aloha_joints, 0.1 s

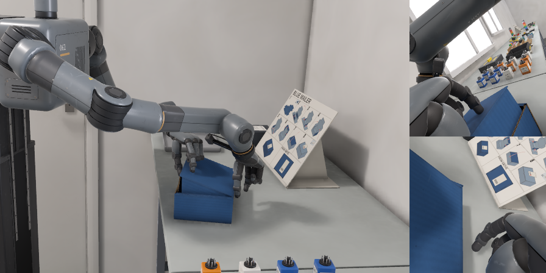R joints 61 28 -66 67 80 -50 -22, 657 -2 62, -3 -7 -100, 41 91 -7, 32, tips 16 13 124, 27 79 125, 6 44 75, -13 40 67. L joints 6 30 -43 121 16 -40 22, 491 -24 115, 22 -40 -89, -72 55 -42, 34, tips 17 -12 124, 27 -81 125, 6 -44 75, -13 -41 67. Torso joints 748. Base. Camera 757 -1373 600, -16 95 -27, 98 18 5
[0.108, 0.528, -0.758, 2.113, 0.287, -0.697, 0.380, 0.36, 0.017, -0.012, 0.124, 0.027, -0.081, 0.125, 0.006, -0.044, 0.075, -0.013, -0.041, 0.067, 1.073, 0.483, -1.144, 1.164, 1.400, -0.880, -0.386, 0.34, 0.016, 0.013, 0.124, 0.027, 0.079, 0.125, 0.006, 0.044, 0.075, -0.013, 0.040, 0.067, 0.748, 0.000, 0.000, 0.000]

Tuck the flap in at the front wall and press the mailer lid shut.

[0.048, 0.440, -0.741, 2.127, 0.157, -0.823, 0.478, 0.35, 0.018, -0.012, 0.124, 0.027, -0.081, 0.124, 0.006, -0.044, 0.075, -0.013, -0.041, 0.068, 1.071, 0.487, -1.144, 1.172, 1.398, -0.879, -0.381, 0.33, 0.016, 0.014, 0.124, 0.026, 0.079, 0.125, 0.006, 0.044, 0.075, -0.013, 0.040, 0.067, 0.748, 0.000, 0.000, 0.000]
